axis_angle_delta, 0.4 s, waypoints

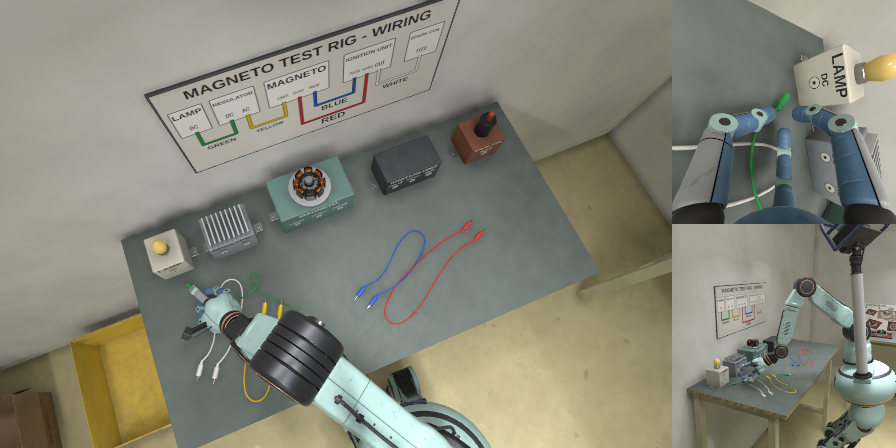R 483 341 863, 70 40 -59, 69 -60 40, 23, tips 0 -19 146, 17 10 146, -17 10 147. Base. Camera 179 115 2003, 29 -13 -95, -38 -93 1

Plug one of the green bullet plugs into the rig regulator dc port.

position: 3.0 1.9 -1.5; gripper: 2.2; thumb: 0.0 0.1 0.0; index: 0.0 0.0 0.0; middle: 0.0 0.0 -0.1
base: 0.0 0.0 0.0
